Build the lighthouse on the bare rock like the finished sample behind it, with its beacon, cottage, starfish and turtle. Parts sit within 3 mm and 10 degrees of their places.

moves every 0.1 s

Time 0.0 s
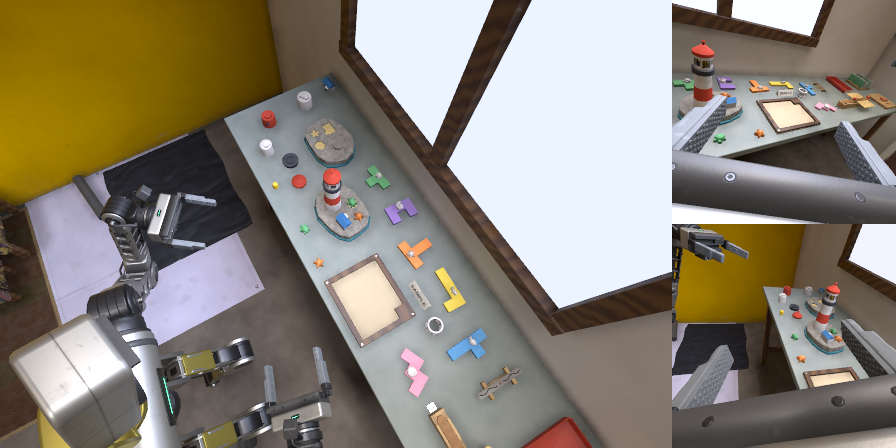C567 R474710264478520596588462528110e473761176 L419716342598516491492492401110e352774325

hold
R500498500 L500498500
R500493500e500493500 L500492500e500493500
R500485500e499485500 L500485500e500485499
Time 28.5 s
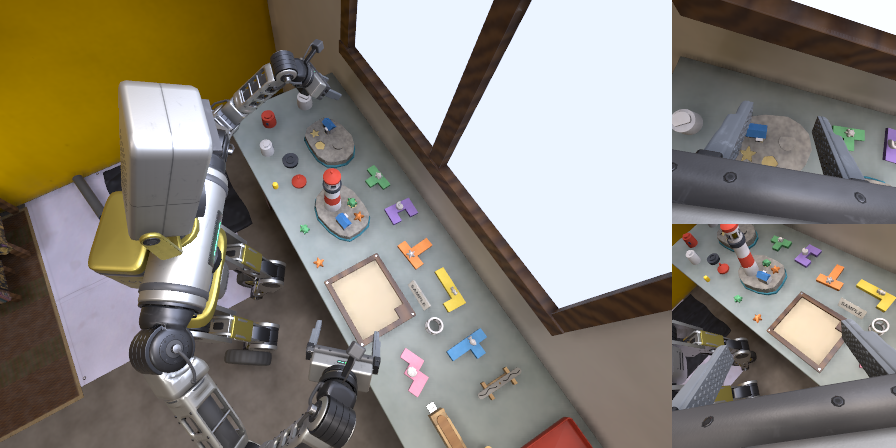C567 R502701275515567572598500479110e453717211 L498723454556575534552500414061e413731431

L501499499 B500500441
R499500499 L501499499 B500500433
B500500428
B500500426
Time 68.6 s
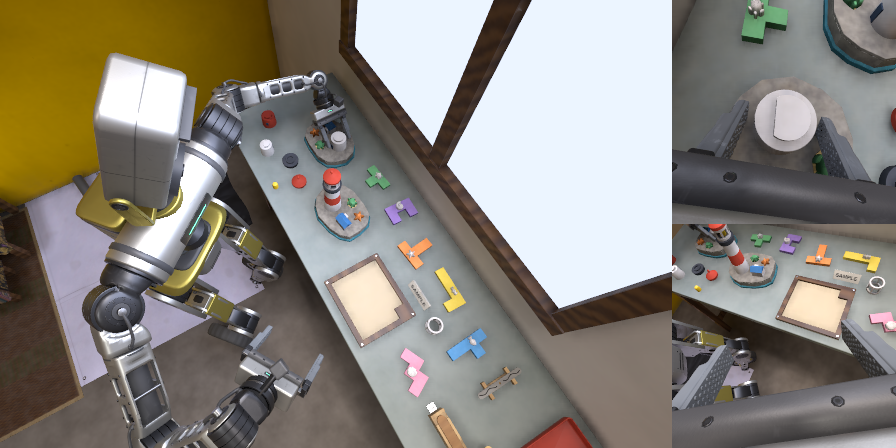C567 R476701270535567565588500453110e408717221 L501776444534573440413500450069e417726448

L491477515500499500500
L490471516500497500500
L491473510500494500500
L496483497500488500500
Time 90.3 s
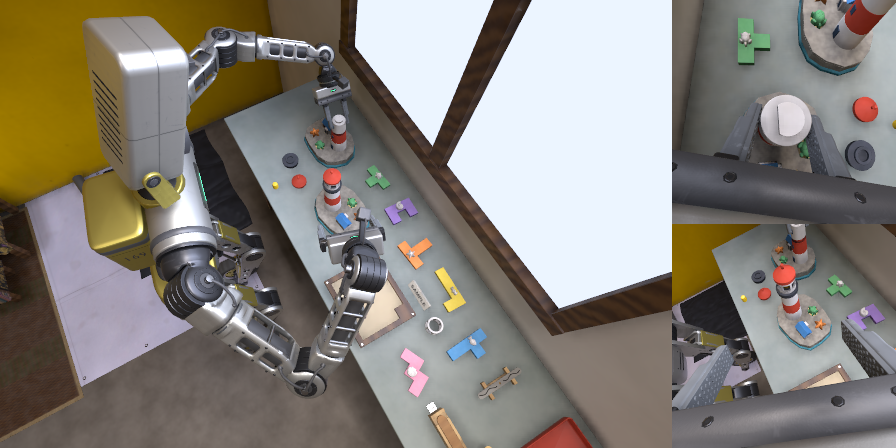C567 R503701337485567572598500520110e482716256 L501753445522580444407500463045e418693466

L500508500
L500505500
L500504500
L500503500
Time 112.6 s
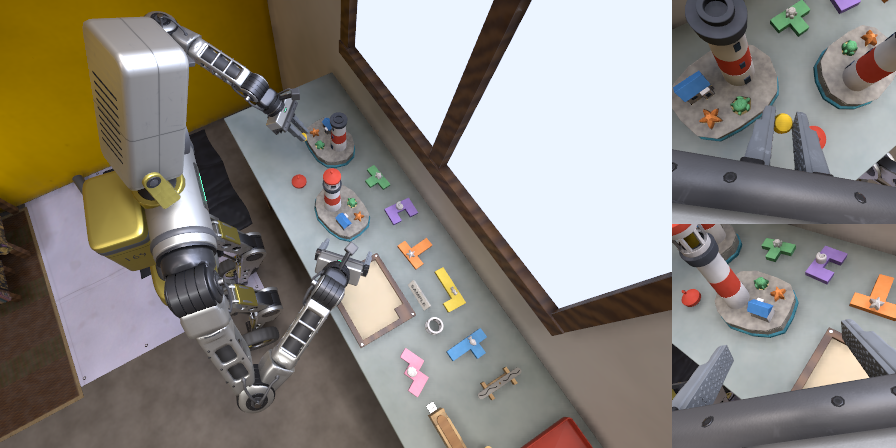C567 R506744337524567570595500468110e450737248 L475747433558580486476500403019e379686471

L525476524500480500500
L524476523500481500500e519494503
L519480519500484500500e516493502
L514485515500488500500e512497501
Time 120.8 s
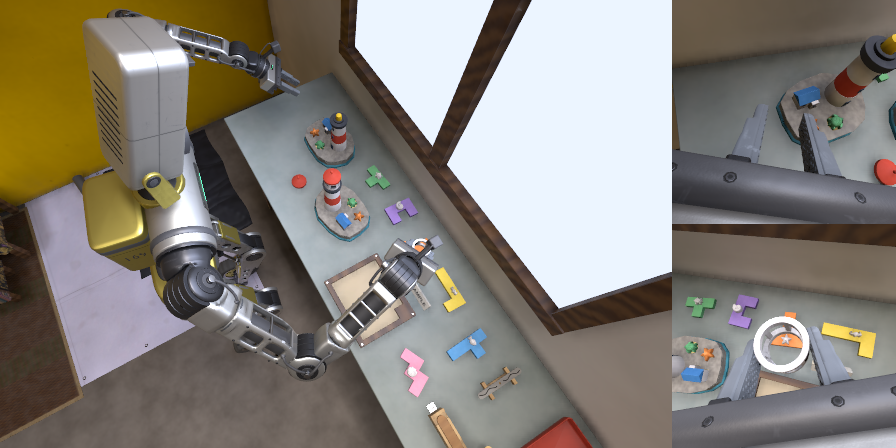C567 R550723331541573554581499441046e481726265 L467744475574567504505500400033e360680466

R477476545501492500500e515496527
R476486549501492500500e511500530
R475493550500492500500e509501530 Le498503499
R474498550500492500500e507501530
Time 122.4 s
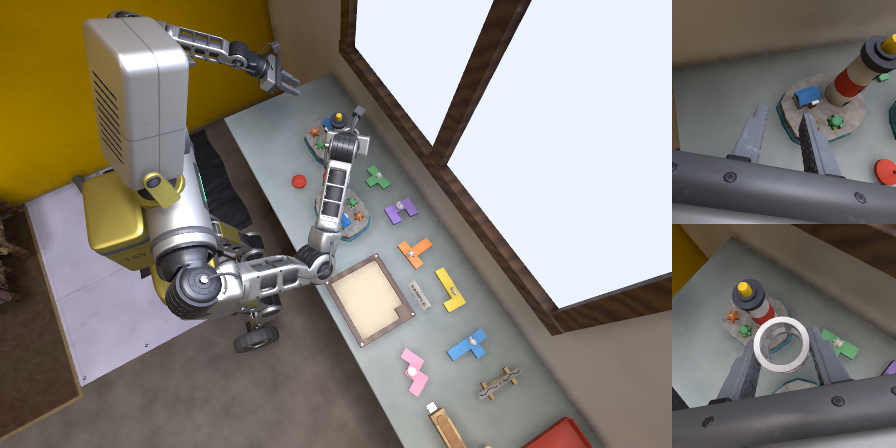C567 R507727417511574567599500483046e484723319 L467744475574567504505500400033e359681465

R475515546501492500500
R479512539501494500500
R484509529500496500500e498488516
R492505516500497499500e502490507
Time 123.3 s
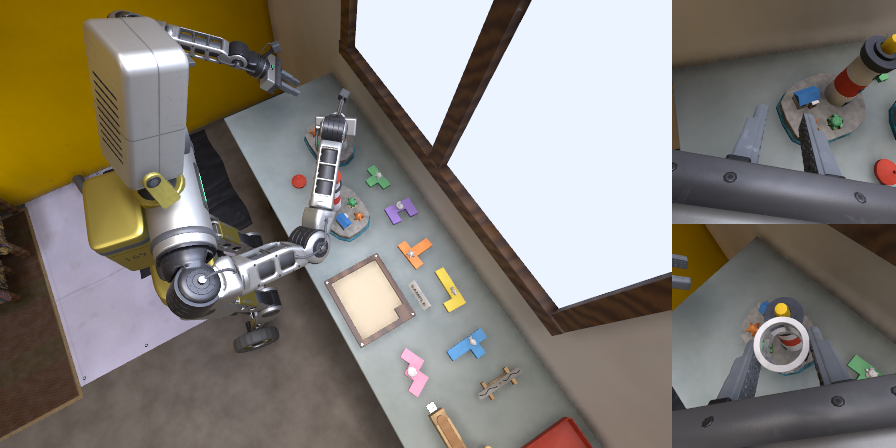C567 R499732432506573568600500492046e481719330 L467744475574567504505500400033e359681465

R501501514e502488508
R502503528e500478519
R502504535500501500500e496472526
R502506533e494471526
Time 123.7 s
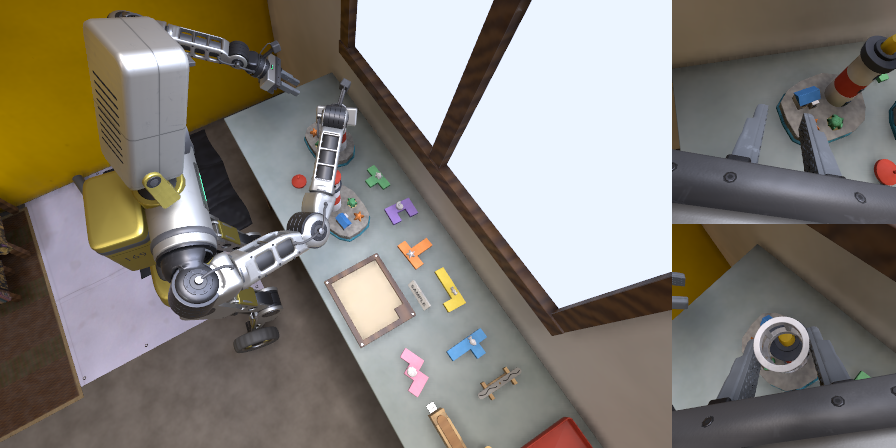C567 R500733444506573568600500491046e481711337 L467744475574567504505500400033e359681465

R501509521e495482516
R501514508e497496506
R500516502
R500516500
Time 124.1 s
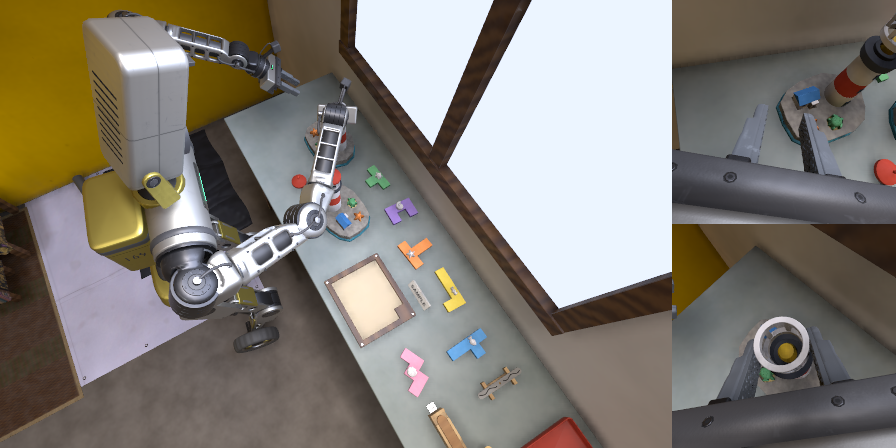C567 R500739447506573568600500491046e479707341 L467744475574567504505500400033e359681465

R500513500
R500509500
R500506500
R500505500
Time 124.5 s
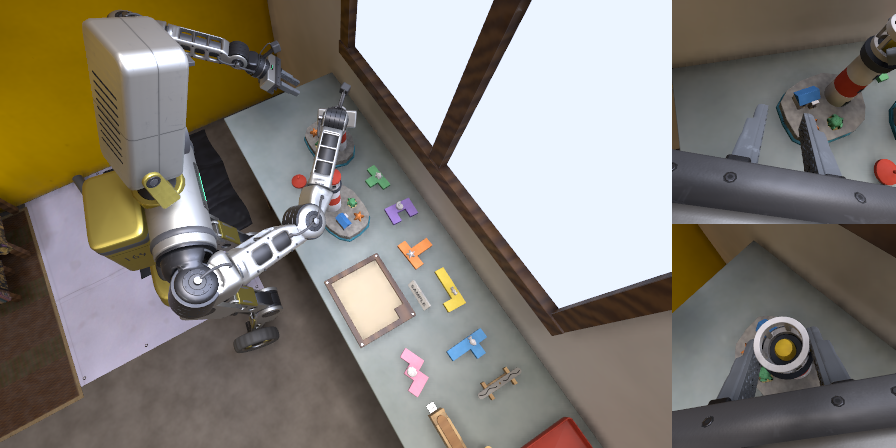C567 R500743447506573568600500491046e478709341 L467744475574567504505500400033e359681465

R500503500
hold
hold
R500501499500500500514
hold
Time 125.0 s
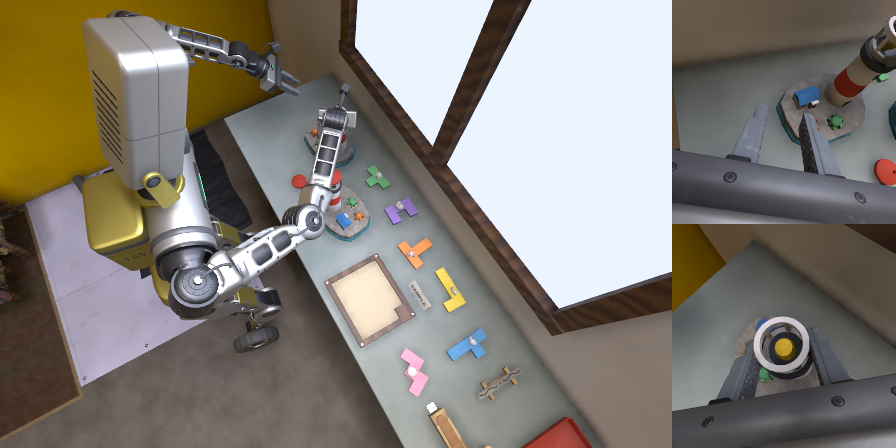C567 R500743447506573568600500491048e478709341 L467744475574567504505500400033e359681465

hold
R500499501
hold
hold
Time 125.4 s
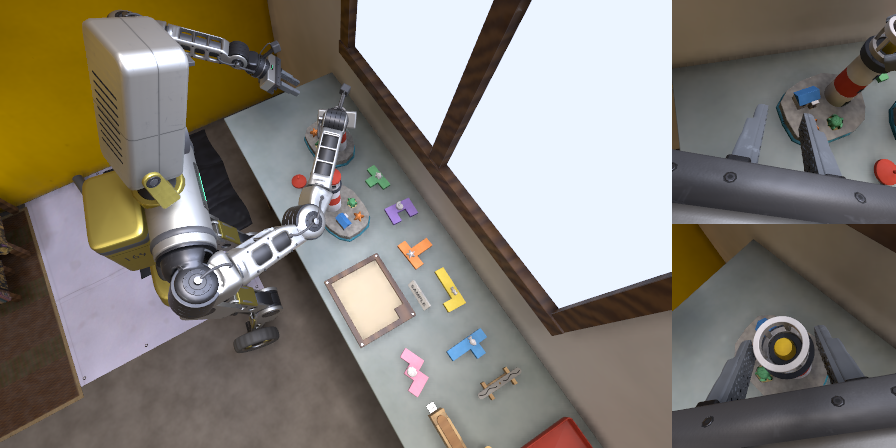C567 R500743447506573568600500491060e478709341 L467744475574567504505500400033e359681465

hold
R499489491 L498508484500504500535
R499477481 L496516467500508501500
R500471472 L494521455500511502500
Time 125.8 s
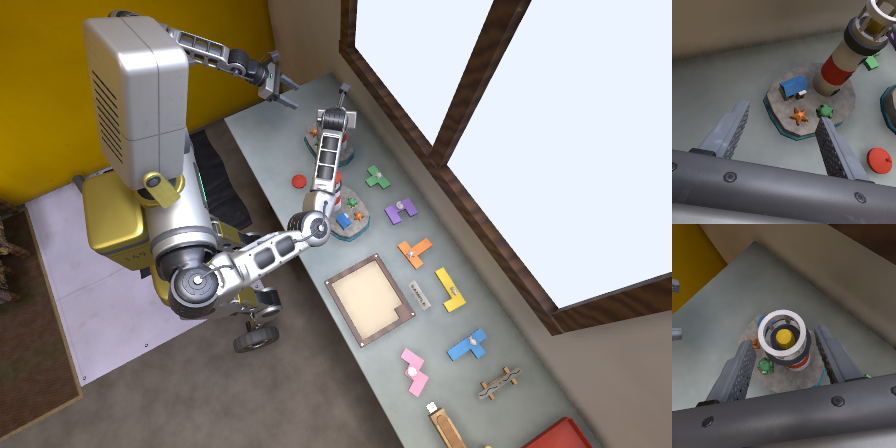C567 R500737442506573568600500491060e481710337 L465749466573568498497500400068e360681466

R500471468500501500500 L494524450500512502500
R501474461500502501500 L493526447500513502500
R502476454501503501500 L494526445500513502500
R504478450501503500500 L493526446500513503500
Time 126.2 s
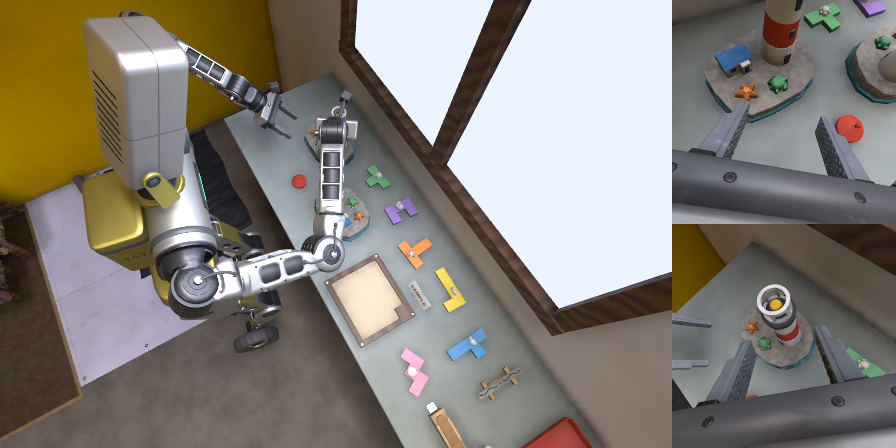C567 R500726425509572569599500488060e489711322 L463760444570570485478500402068e364682467

R504480450501503500500 L493526446500513502500
R504483449501503500500e510506459 L493526447501513502500
R503487448501503500500e506508458 L493525449501513502500
R503492449501503500500 L494520458500511502500
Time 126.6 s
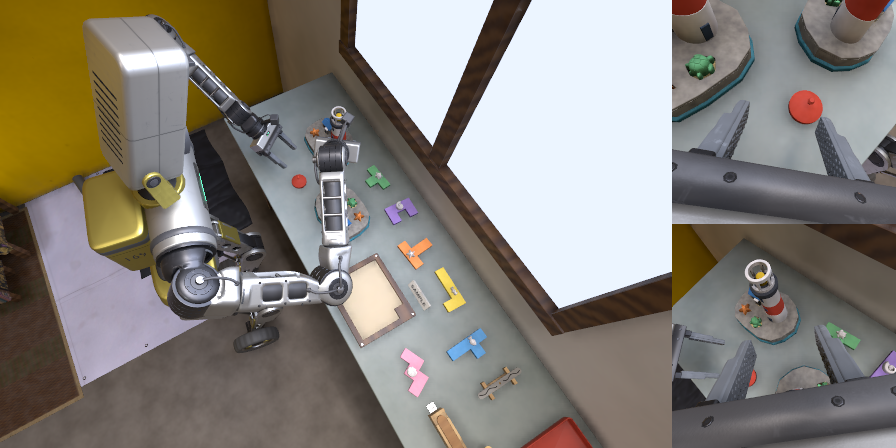C567 R502719403512571570599499483060e494714304 L459770422563572473460500408068e374688470

R504497450501503501500 L495516468500508502500
R504500449500503501500 L497509481
R504501447500503500500 L499504492500502500500
R504502447501503500500
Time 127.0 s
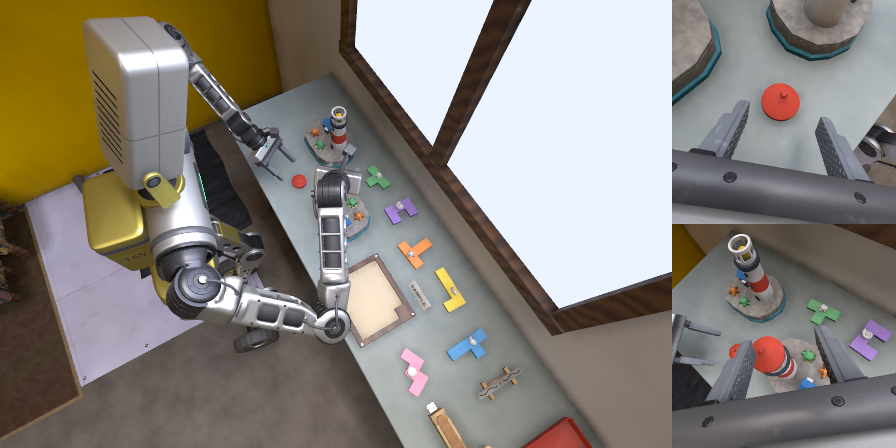C567 R503719381516570570598500478060e493717283 L458774415561573469455500411068e378693470

R504505447501503500500
R504513449501503500500
R504522452501503500500
R504529455501503500500
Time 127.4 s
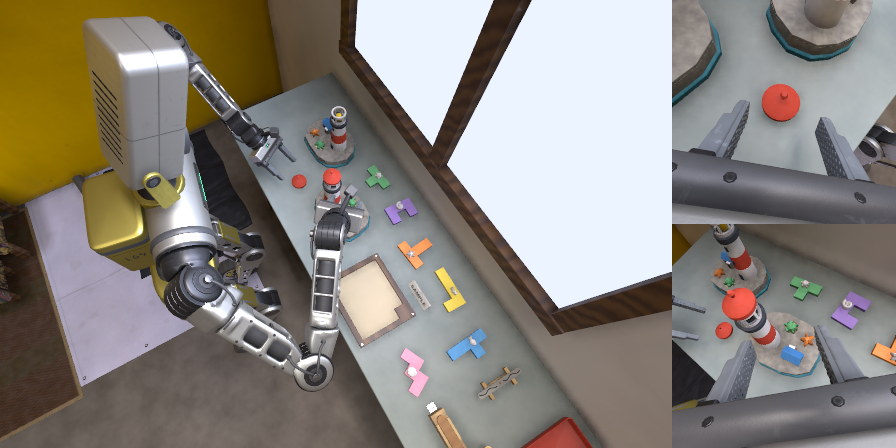C567 R505725360519569570597500474060e484718260 L458774415561573469455500411068e378693470

R503533457501503500500
R503535459501503500500
R503534460501503500500
R503529465
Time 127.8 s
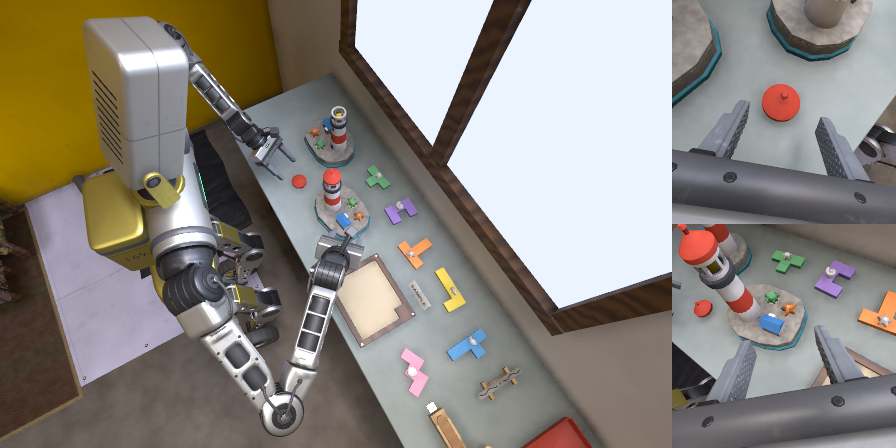C567 R506740342522567570595500470060e468713239 L458774415561573469455500411068e378693470

R502523473501502500500
R502514484
hold
hold
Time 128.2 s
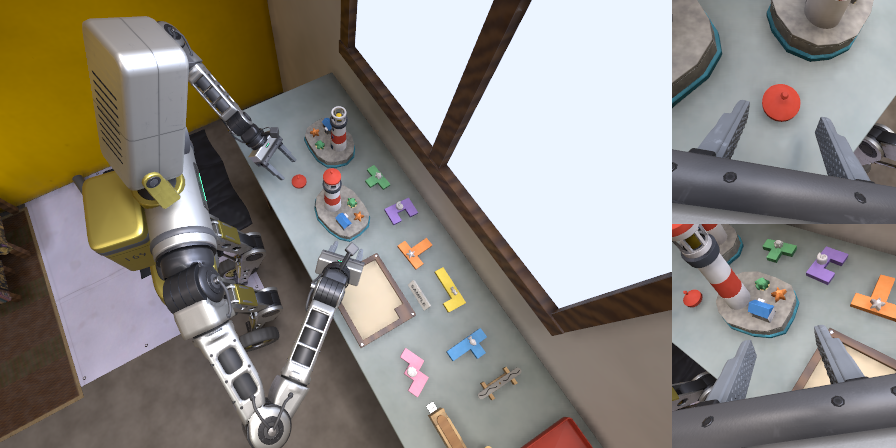C567 R506744337523567571595501468060e463707232 L458774415561573469455500411068e378693470

hold
L507509497
L514519494
L517524492
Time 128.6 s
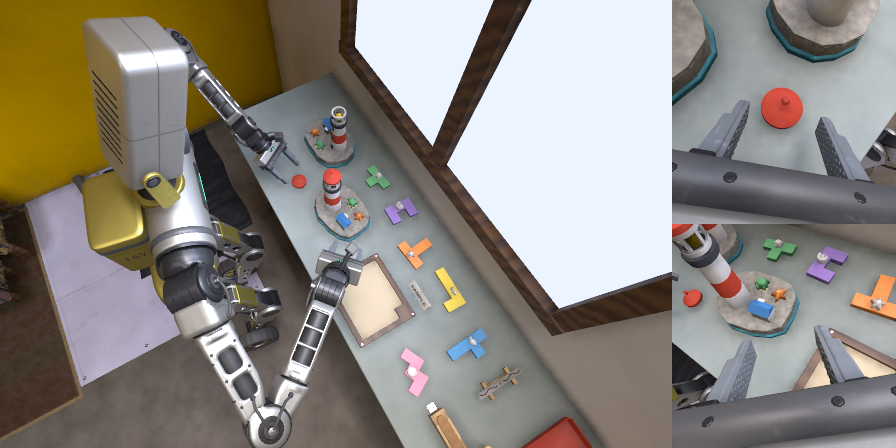C567 R506744337523567571595501468060e463707232 L462779414561573469455500411068e381698470

R500500500 L517523492
L513519493
L509514495
L505508498
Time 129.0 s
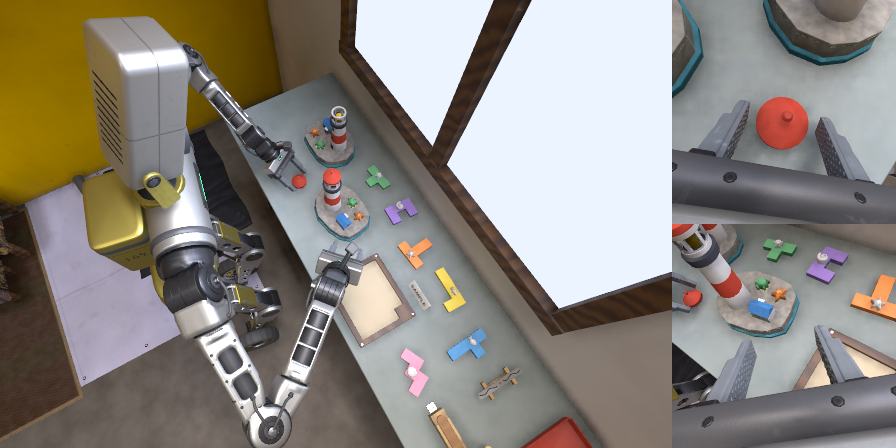C567 R506744337523567571595501468060e463707232 L467786411561573469455500411068e386708467

hold
hold
L499499500500500500478
hold
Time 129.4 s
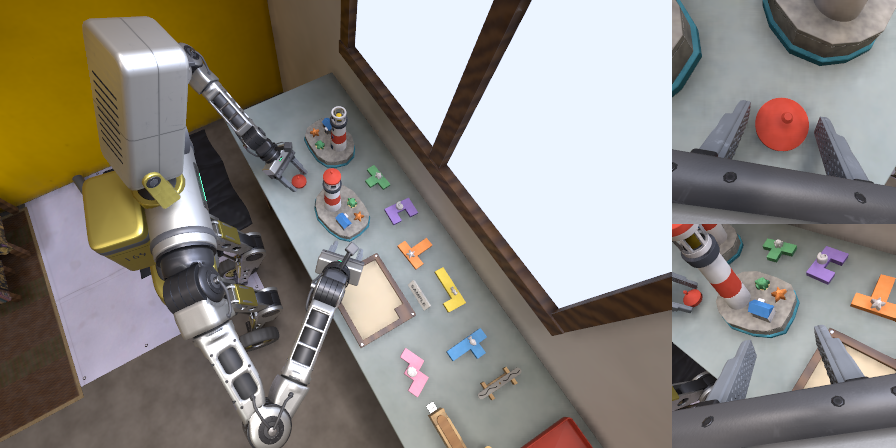C567 R506744337523567571595501468060e463707232 L467786411561573469455500411052e387708467

L500500500
hold
hold
L500500500500500500494
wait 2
L500485500e492496501
L501470502500499500500e489489503
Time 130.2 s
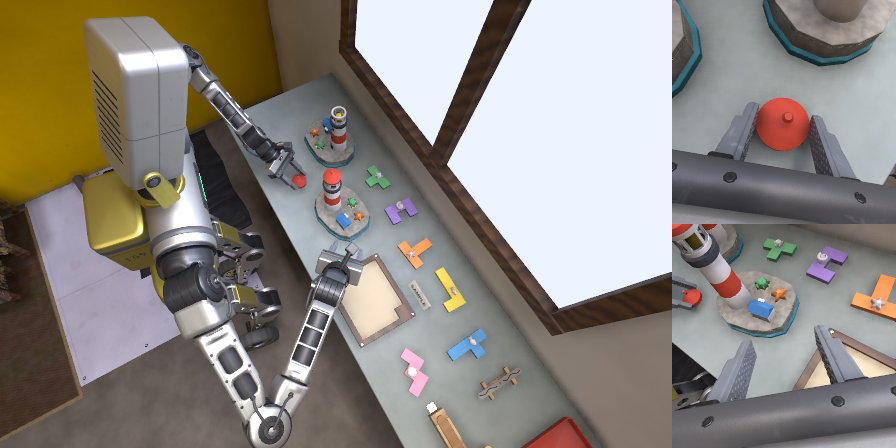C567 R506744337523567571595501468060e463707232 L467784411561573469455500411050e385708467

L505460507500495500500
L511456515500490500500
L514456522500485500500
L517458526500482500500
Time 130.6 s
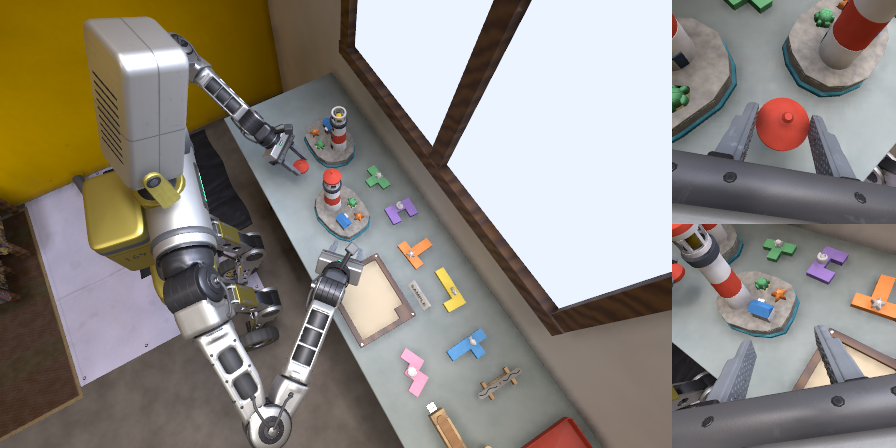C567 R506744337523567571595501468060e463707232 L471766417564573478468500405050e382700469

L518458527500481500500
L518459528500481500500
L518459528500481499500
L518459528500481499500
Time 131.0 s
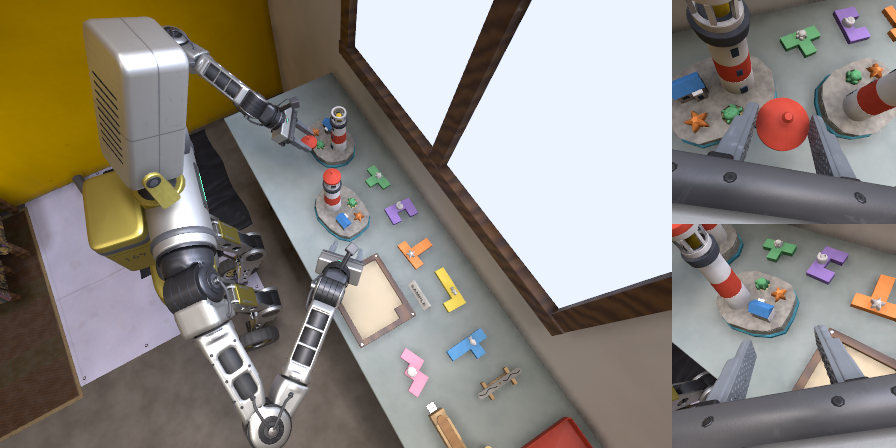C567 R506744337523567571595501468060e463707232 L479749429568573496495499400050e382696470

L517459528500481500500e513494502
L517460527500482500500e516496502
L514466522501485500500e516497502
L510475517501489500500
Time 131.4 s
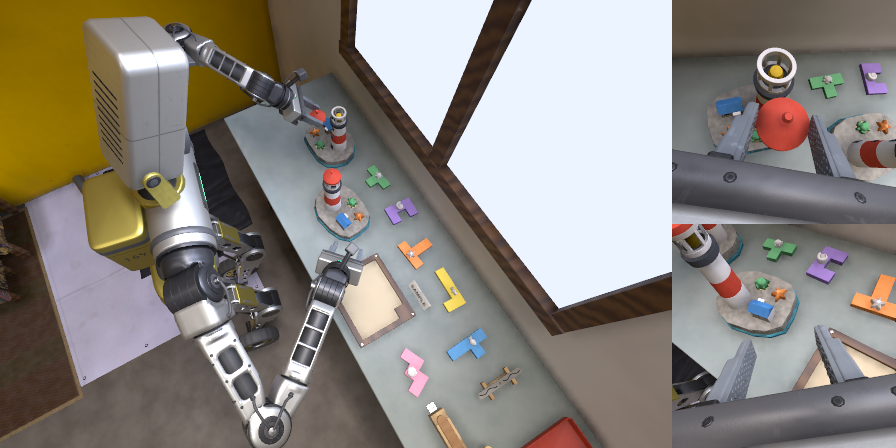C567 R506744337523567571595501468060e463707232 L486732439567573514521500402050e388694471

L506486509500494500500
L502496503
hold
hold
hold
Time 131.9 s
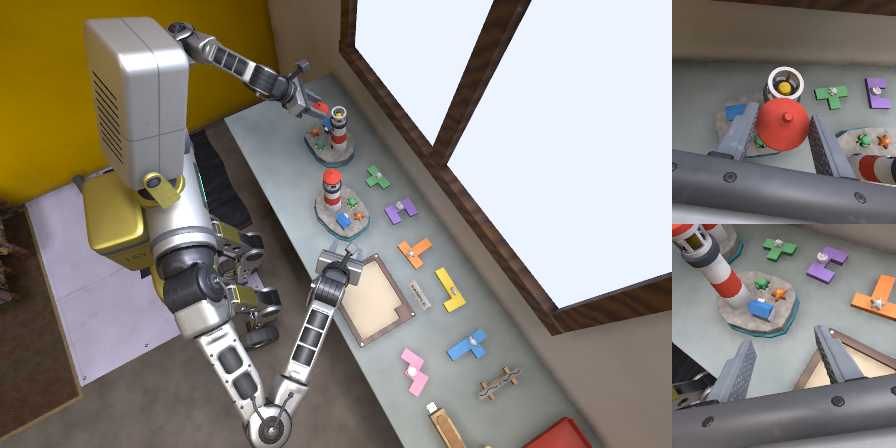C567 R506744337523567571595501468060e463707232 L487729442566573517526500403050e390694471

hold
L500501500
hold
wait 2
L513501504
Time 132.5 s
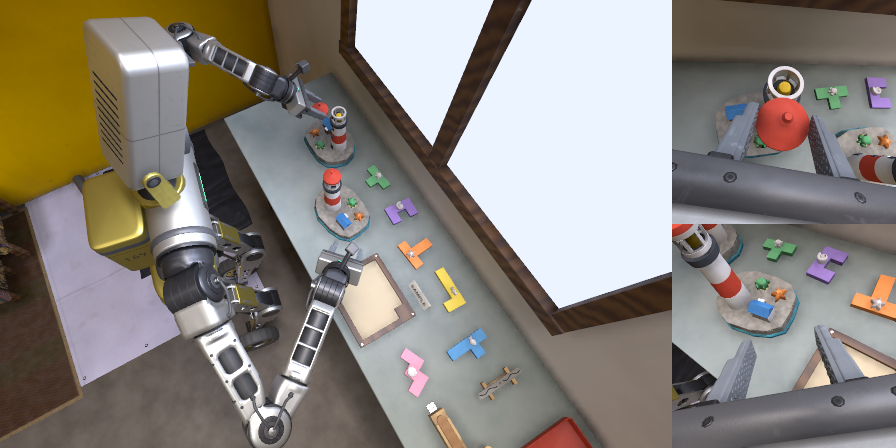C567 R506744337523567571595501468060e463707232 L487729442566573517526500403050e390694471

L526502507
L534503509
L532505509
L520508506
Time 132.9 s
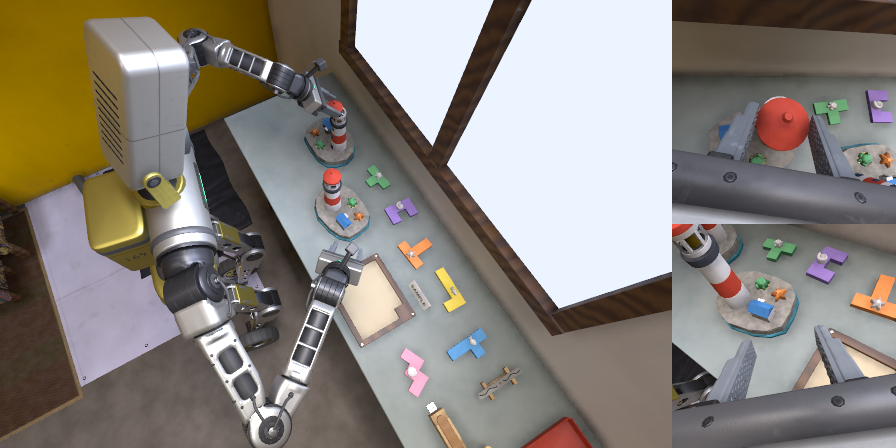C567 R506744337523567571595501468060e463707232 L499731445566573517526499403050e400698470

L508511502
L501510500
L500507500
L500505501500499500500
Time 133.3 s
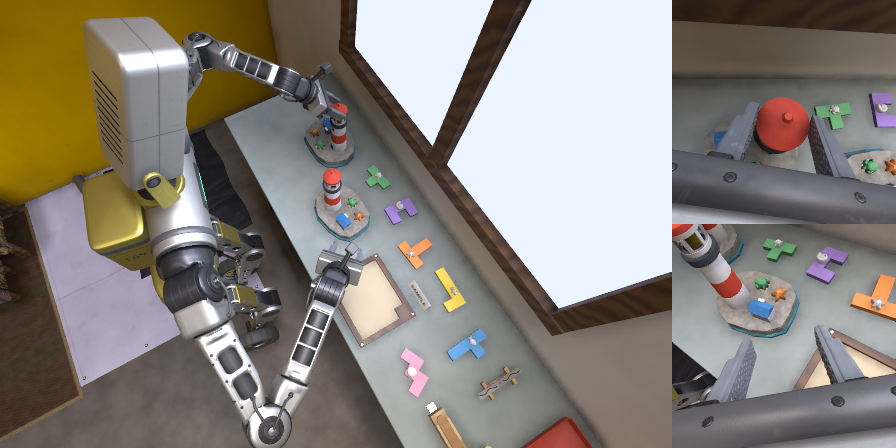C567 R506744337523567571595501468060e463707232 L502735446566573517526500403050e401700469

L500505501
L500504500
hold
hold
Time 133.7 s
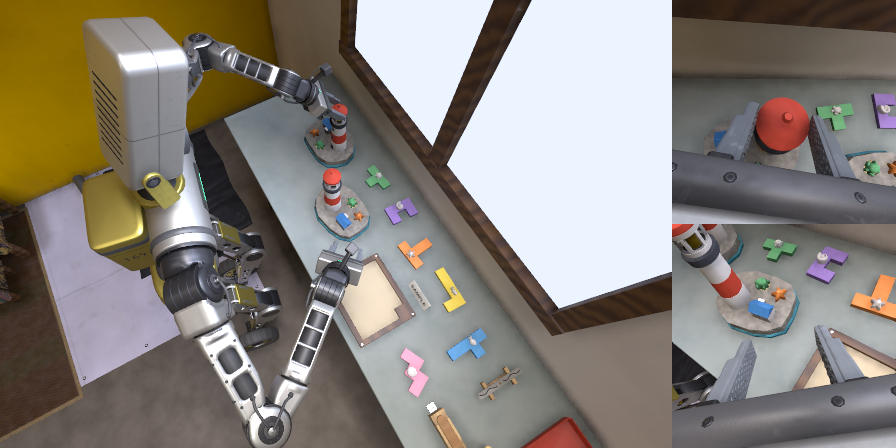C567 R506744337523567571595501468060e463707232 L502736446566573518527500404050e401700469

L500502500500500500514
hold
hold
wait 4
L499499500
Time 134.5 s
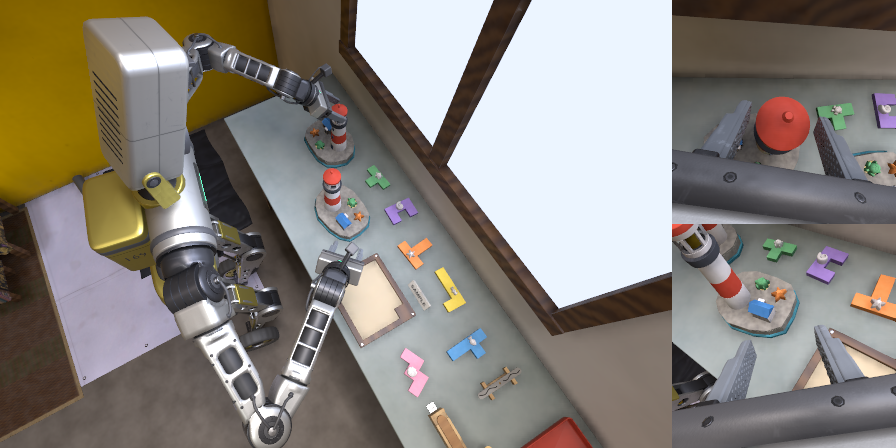C567 R506744337523567571595501468060e463707232 L502736446566573518527500404064e401701469

hold
L500499500
hold
hold
hold
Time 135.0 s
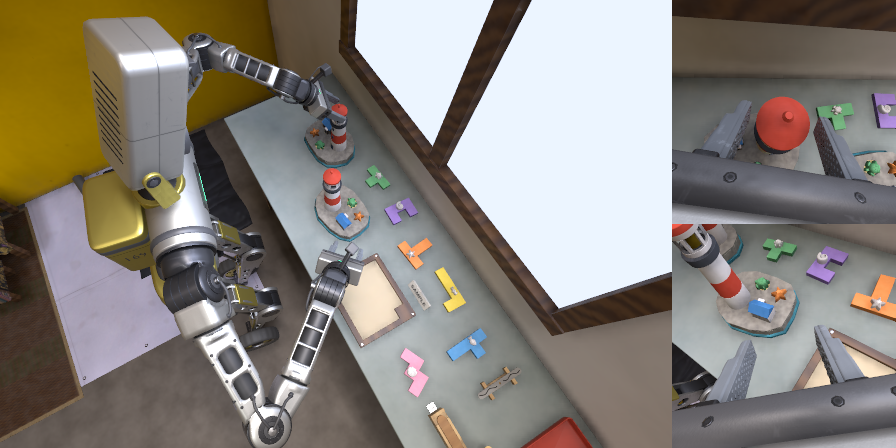C567 R506744337523567571595501468060e463707232 L502736446566573518527500404064e401700469

L492489498
L483478495
L477470493
L474469492
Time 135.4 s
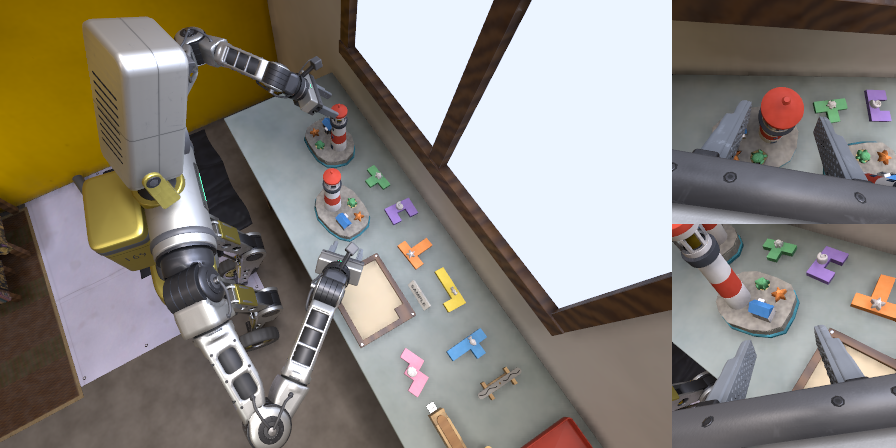C567 R506744337523567571595501468060e463707232 L494726444566573518527500404064e397697470

L468469491
L463472490
L466477491
L475483493
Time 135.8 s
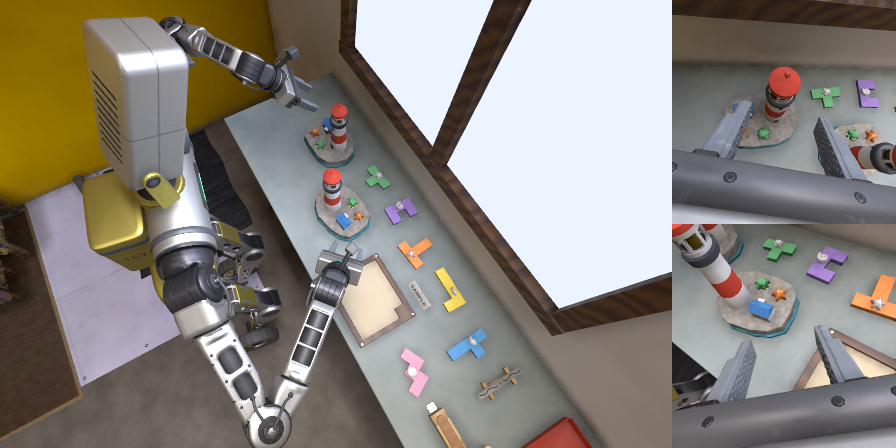C567 R506744337523567571595501468060e463707232 L480715440566573518527500404064e387690472

L487491496
hold
hold
hold
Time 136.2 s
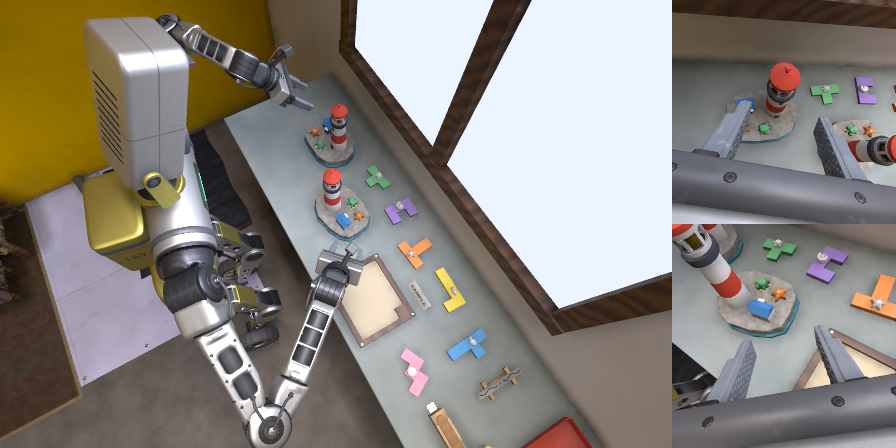C567 R506744337523567571595501468060e463707232 L478714439566573518527500404064e385688472

hold
hold
hold
hold
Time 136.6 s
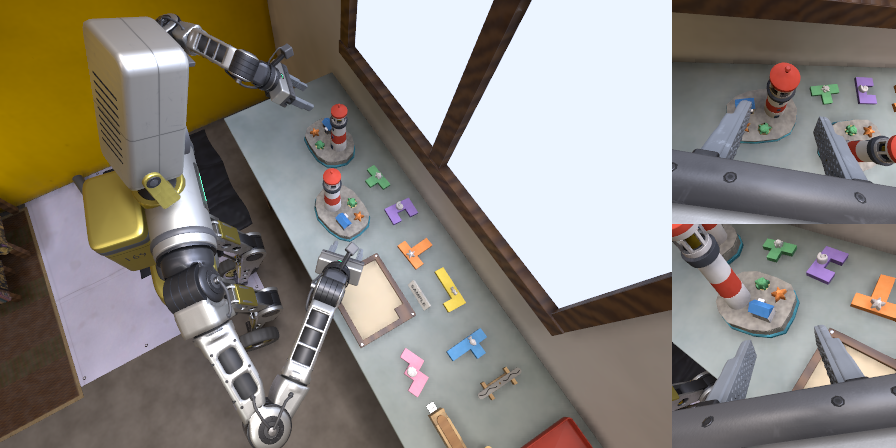C567 R506744337523567571595501468060e463707232 L478714439566573518527500404064e385688472

hold
hold
hold
hold
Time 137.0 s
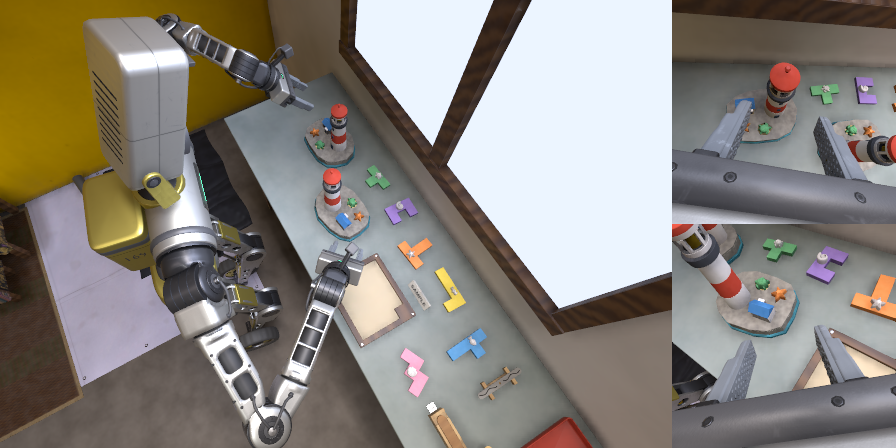C567 R506744337523567571595501468060e463707232 L478714439566573518527500404064e385688472

done
